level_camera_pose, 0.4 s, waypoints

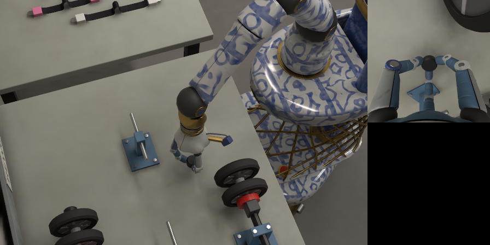R 69 1492 679, 4 99 -14, -66 -8 -75, 25, tips 0 -21 145, 19 12 145, -16 10 145. Base. Camera 1537, 3 88 47, 100 -3 0
R517873420504599486434492425025t500500500i500500500m500500500 B500500500

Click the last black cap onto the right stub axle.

R522871420514590458432478430038t500539471i454472451m544474453
